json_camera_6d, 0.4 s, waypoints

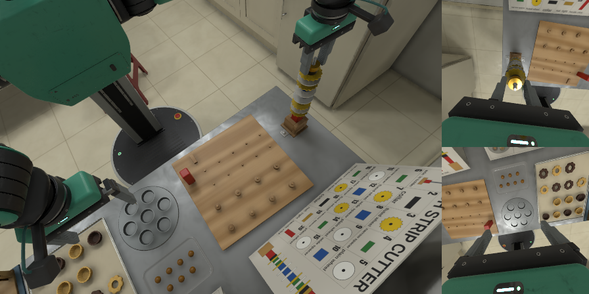R -221 131 427, 12 43 90, -81 56 -16, 110. L 211 -190 524, 13 43 89, -85 51 -12, 38. Camera 1457, -13 -43 -90
{"right": {"position": [-0.221, 0.131, 0.427], "rotation": [0.571, 0.707, -0.417, -0.812, 0.563, -0.156], "gripper": 0.110}, "left": {"position": [0.211, -0.190, 0.524], "rotation": [0.504, 0.749, -0.431, -0.854, 0.506, -0.119], "gripper": 0.038}}

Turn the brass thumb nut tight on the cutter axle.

{"right": {"position": [-0.221, 0.131, 0.427], "rotation": [0.571, 0.708, -0.416, -0.812, 0.563, -0.156], "gripper": 0.110}, "left": {"position": [0.210, -0.190, 0.524], "rotation": [0.887, 0.355, -0.296, -0.444, 0.831, -0.334], "gripper": 0.038}}
